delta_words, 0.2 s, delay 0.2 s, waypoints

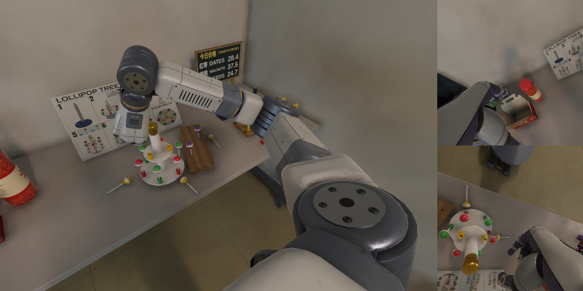R -228 354 471, -41 58 71, -9 75 -66, 20, tips 15 22 124, 15 72 125, 6 43 74, -10 40 66, -21 39 59. L -482 83 237, 0 100 1, 75 0 -66, 96, tips 15 12 123, 21 -106 124, 4 -106 125, -13 -107 122, -28 -104 102. Base. Head -48 42. Camera 632, 0 66 75, 100 0 0

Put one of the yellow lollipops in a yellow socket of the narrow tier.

R down 3 away 5 tipnear 1 close 1t499500500i500500500m500500500r500500500l501500499 L right 1 down 3 away 7 tipaway 0 B550490405 E501500
